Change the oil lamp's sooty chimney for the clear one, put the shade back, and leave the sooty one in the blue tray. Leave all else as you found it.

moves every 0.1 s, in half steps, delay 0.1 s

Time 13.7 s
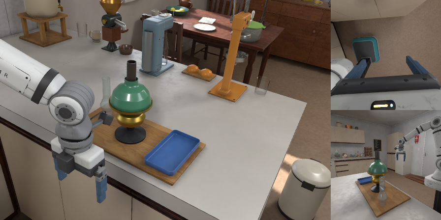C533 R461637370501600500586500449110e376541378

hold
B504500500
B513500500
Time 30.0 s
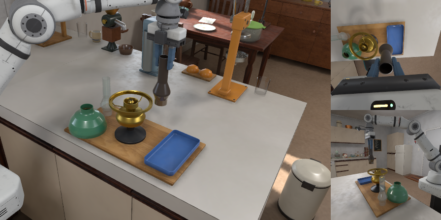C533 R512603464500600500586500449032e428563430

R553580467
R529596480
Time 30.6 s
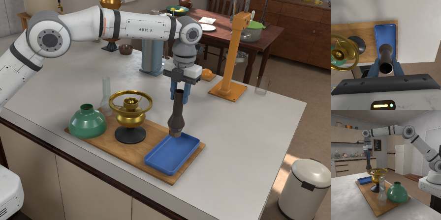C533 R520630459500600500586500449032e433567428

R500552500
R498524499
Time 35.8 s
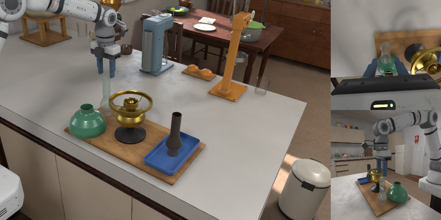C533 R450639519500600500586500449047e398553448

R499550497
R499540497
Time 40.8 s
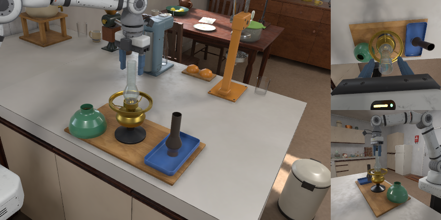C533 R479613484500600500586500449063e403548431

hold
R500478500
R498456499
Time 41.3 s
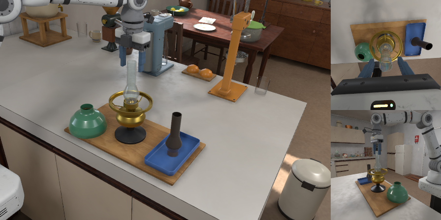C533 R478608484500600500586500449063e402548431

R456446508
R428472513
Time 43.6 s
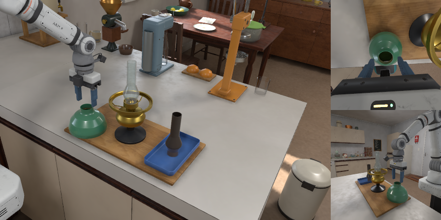C533 R436653492500600500586500449063e387543432

R500524500
R500528500
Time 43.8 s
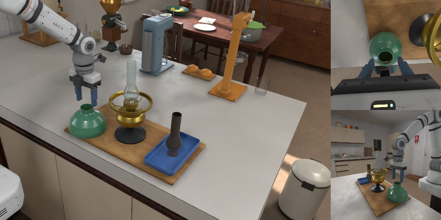C533 R436655492500600500586500449063e388544433

R498526499500500500492
R498522499
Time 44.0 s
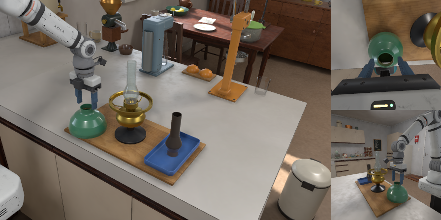C533 R436658492500600500586500449063e389545434

R500518500
R500512500500500500492
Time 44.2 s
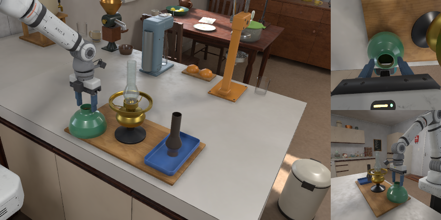C533 R436660492500600500586500449055e390545435

hold
R500500500500500500492
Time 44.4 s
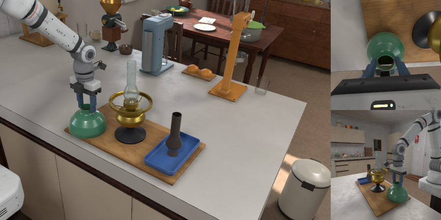C533 R436661492500600500586500449050e390545435

R500498500
hold
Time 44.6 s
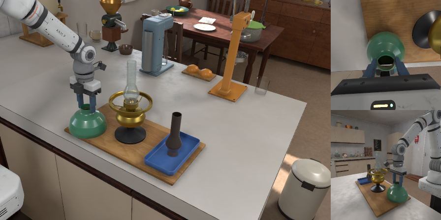C533 R436661492500600500586500449049e390545435

hold
R500498500500500500492
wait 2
R500496500
hold
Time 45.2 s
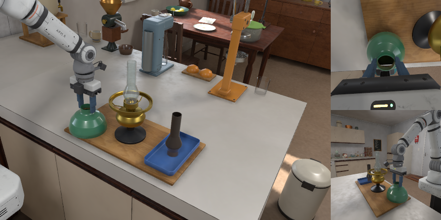C533 R436661492500600500586500449048e390545435

hold
hold
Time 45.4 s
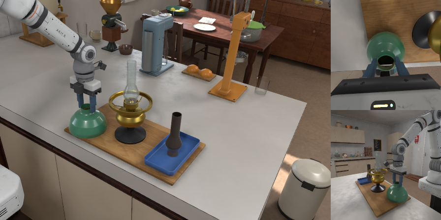C533 R436661492500600500586500449048e390545435

R500478500
R500452500
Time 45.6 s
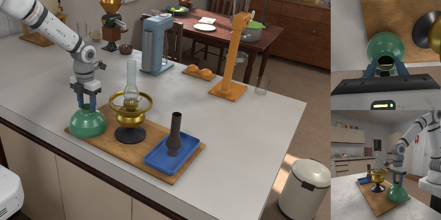C533 R436658492500600500586500449048e390545435

R500420500
R500398500
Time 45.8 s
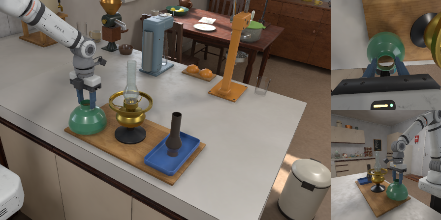C533 R436649492500600500586500449048e387543431

R502386501
R500384500
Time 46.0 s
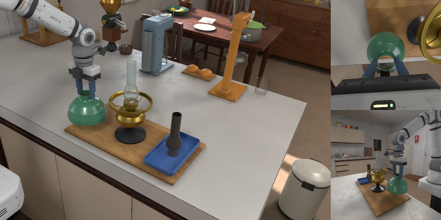C533 R436637492500600500586500449048e384541427

R500386500
R500386500
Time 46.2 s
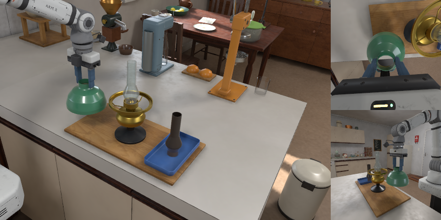C533 R436625492500600500586500449048e381540423

R502384501
R504384502
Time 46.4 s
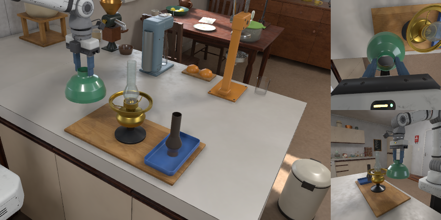C533 R436613492500600500586500449048e379540421

R509386500
R519388498
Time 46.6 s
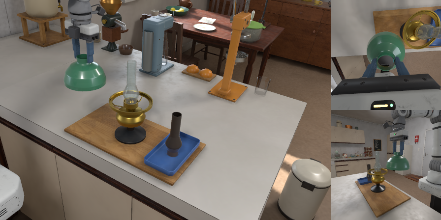C533 R437601492500600500586500449048e378539420

R536394495
R553404491
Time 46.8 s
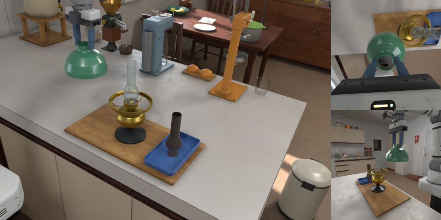C533 R441589491500600500586500449048e380540421

R575422486
R593440484
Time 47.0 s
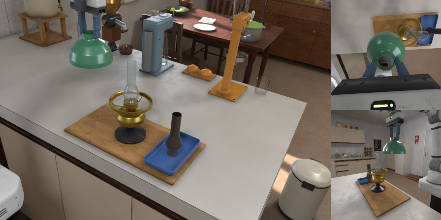C533 R449582489500600500586500449048e384541424

R606466481
R610490481
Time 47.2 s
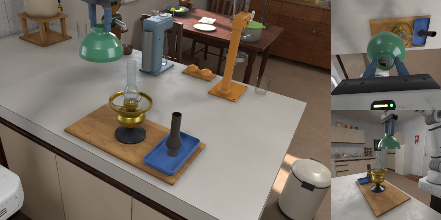C533 R458579488500600500586500449048e392543428

R603522482
R590548482
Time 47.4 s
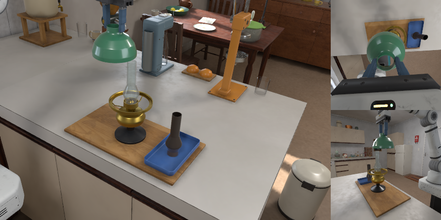C533 R472582485500600500586500449048e399547431

R563576487
R536590493
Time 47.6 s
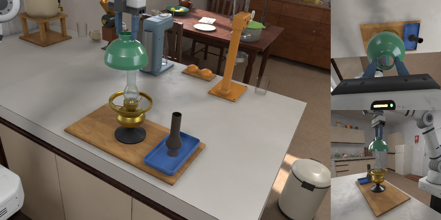C533 R477588484500600500586500449048e403548432

R512580497
R503556499
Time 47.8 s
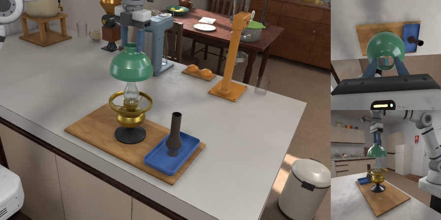C533 R479599484500600500586500449048e403548431

R498526499
R498508499
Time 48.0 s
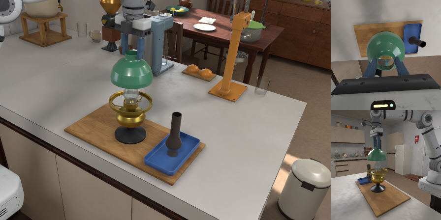C533 R479601484500600500586500449048e403548431

hold
hold
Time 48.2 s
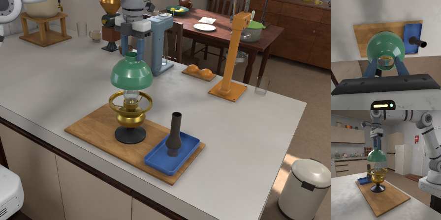C533 R479601484500600500586500449048e403548431

R500514500
R500534500
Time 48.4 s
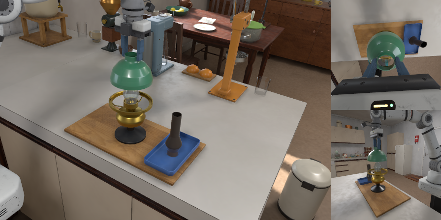C533 R479603484500600500586500449048e403548431

R500552500
R498560499
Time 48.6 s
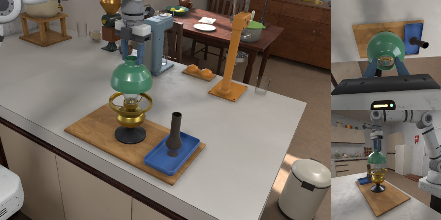C533 R479607484500600500586500449048e403548431

R498560499
R498556499
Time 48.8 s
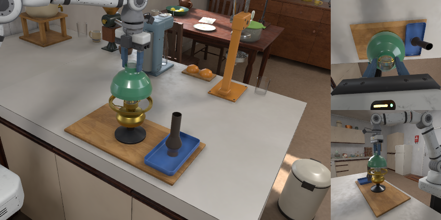C533 R479614484500600500586500449048e403548431

R500546500
R500534500
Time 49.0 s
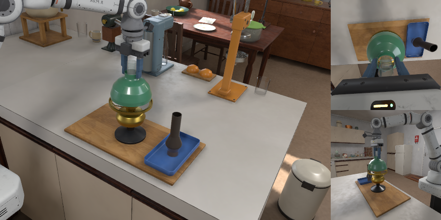C533 R479621484500600500586500449048e404549432

R499524497
R499516497
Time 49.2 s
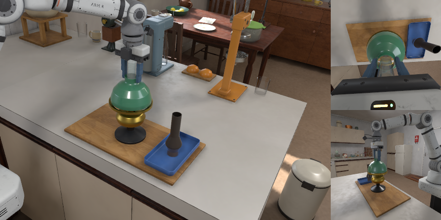C533 R479623484500600500586500449048e404549432

hold
R500500500
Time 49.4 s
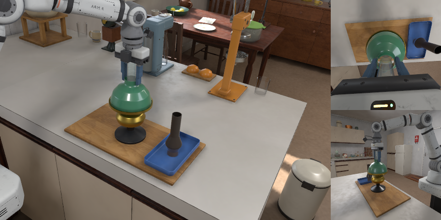C533 R479624484500600500586500449048e404549432

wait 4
R500500500
hold
hold
R500502500500500500521
hold
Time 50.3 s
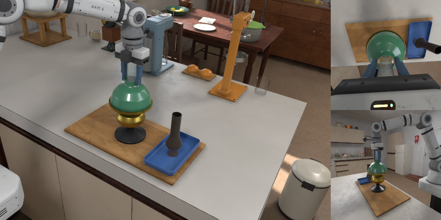C533 R479624484500600500586500449048e404549432

hold
hold
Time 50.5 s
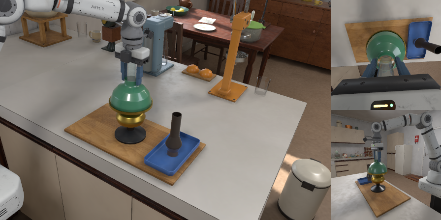C533 R479624484500600500586500449064e404549432

hold
hold
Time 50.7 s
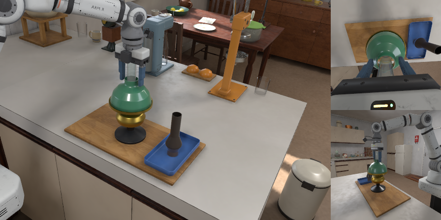C533 R479624484500600500586500449069e404549432

R500486500500500500540
R498466499
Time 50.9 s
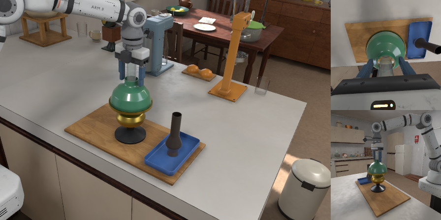C533 R479624484500600500586500449074e404549432

R500436500
R500410500
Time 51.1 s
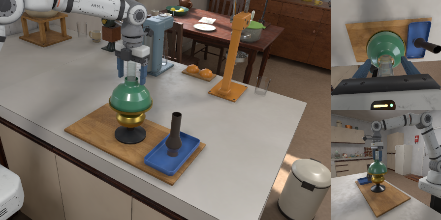C533 R479617484500600500586500449096e403548431

R497396497
R487398490
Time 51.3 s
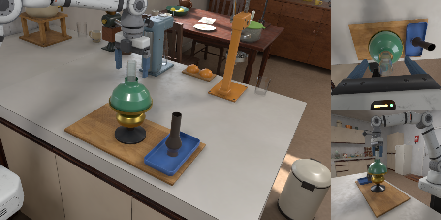C533 R479609484500600500586500449109e403548431

R467418476
R442448460
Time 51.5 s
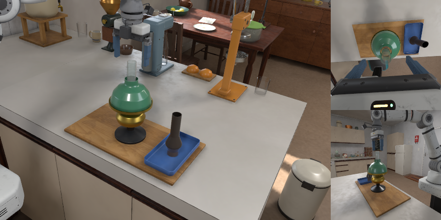C533 R476597482500600500586500449109e400546429

R421474446
R411490439
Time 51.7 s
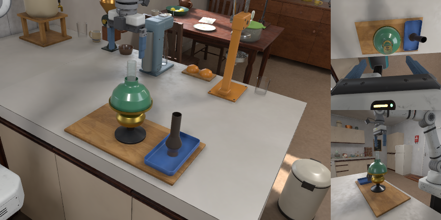C533 R470594478500600500586500449109e392543423

R421498443
R441500457
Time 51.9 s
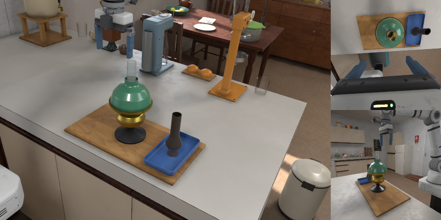C533 R459594470501600500586500449109e383540417

R465500475
R485500491
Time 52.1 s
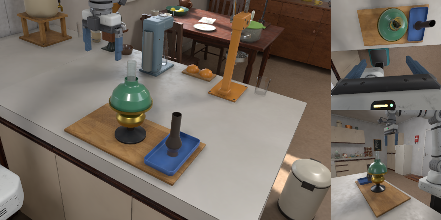C533 R455594467501600500586500449109e379539414

R496500498
hold
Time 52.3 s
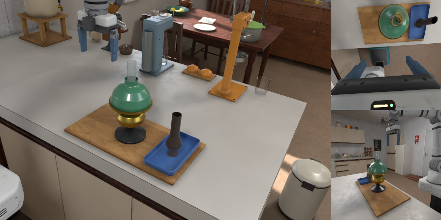C533 R454594467500600500586500449109e378539414

hold
hold
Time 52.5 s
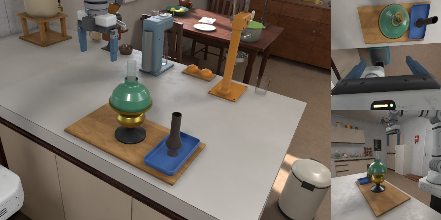C533 R454594467500600500586500449109e378539414

hold
hold
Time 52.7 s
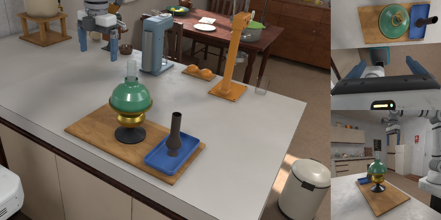C533 R454594467500600500586500449109e378539414

hold
hold
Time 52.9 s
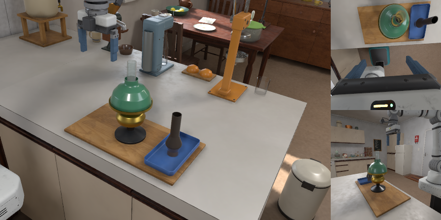C533 R454594467500600500586500449109e378539414

hold
hold
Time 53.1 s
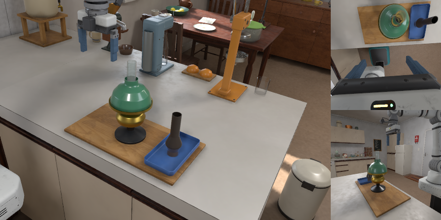C533 R454594467500600500586500449109e378539414

done
